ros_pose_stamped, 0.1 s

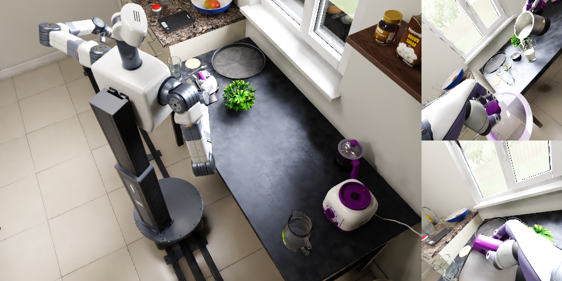R 439 -34 1055, 42 77 -49, 90 -43 10, 0, tips 15 39 122, 21 53 124, 5 45 120, -11 47 118, -28 48 108. L 440 508 1028, 12 -10 -99, -72 67 -16, 12, tips 16 -27 123, 24 -58 128, 3 -49 124, -12 -47 122, -28 -49 109. Base. Camera -626 -893 2359, 47 37 -80, 57 -82 -5
right_pose: {position: {x: 0.4386, y: -0.0343, z: 1.0555}, orientation: {x: -0.715, y: -0.481, z: -0.450, w: 0.234}}
right_gripper: {position: 0.0000}
right_thumb: {thumb_x: 0.0152, thumb_y: 0.0394, thumb_z: 0.1219}
right_index: {index_x: 0.0206, index_y: 0.0532, index_z: 0.1242}
right_middle: {middle_x: 0.0046, middle_y: 0.0450, middle_z: 0.1201}
right_ring: {ring_x: -0.0114, ring_y: 0.0467, ring_z: 0.1179}
right_little: {little_x: -0.0283, little_y: 0.0481, little_z: 0.1078}
left_pose: {position: {x: 0.4402, y: 0.5079, z: 1.0282}, orientation: {x: -0.399, y: 0.914, z: -0.071, w: 0.034}}
left_gripper: {position: 0.0121}
left_thumb: {thumb_x: 0.0162, thumb_y: -0.0265, thumb_z: 0.1228}
left_index: {index_x: 0.0236, index_y: -0.0583, index_z: 0.1276}
left_middle: {middle_x: 0.0034, middle_y: -0.0489, middle_z: 0.1245}
left_ring: {ring_x: -0.0122, ring_y: -0.0467, ring_z: 0.1215}
left_little: {little_x: -0.0278, little_y: -0.0488, little_z: 0.1094}
base: {forward: 0.0000, left: 0.0000, turn_left: 0.000}

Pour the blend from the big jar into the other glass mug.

right_pose: {position: {x: 0.4376, y: -0.0343, z: 1.0582}, orientation: {x: -0.718, y: -0.484, z: -0.445, w: 0.229}}
right_thumb: {thumb_x: 0.0200, thumb_y: 0.0723, thumb_z: 0.1050}
right_index: {index_x: 0.0185, index_y: 0.0260, index_z: 0.1091}
right_middle: {middle_x: 0.0049, middle_y: 0.0431, middle_z: 0.1188}
right_ring: {ring_x: -0.0134, ring_y: 0.0596, ring_z: 0.1246}
right_little: {little_x: -0.0264, little_y: 0.0470, little_z: 0.1071}
left_pose: {position: {x: 0.4392, y: 0.5079, z: 1.0289}, orientation: {x: -0.399, y: 0.914, z: -0.071, w: 0.034}}
left_gripper: {position: 0.0000}
left_thumb: {thumb_x: 0.0212, thumb_y: -0.0635, thumb_z: 0.1077}
left_index: {index_x: 0.0177, index_y: -0.0253, index_z: 0.1116}
left_middle: {middle_x: 0.0045, middle_y: -0.0421, middle_z: 0.1205}
left_ring: {ring_x: -0.0122, ring_y: -0.0474, ring_z: 0.1216}
left_little: {little_x: -0.0277, little_y: -0.0487, little_z: 0.1094}
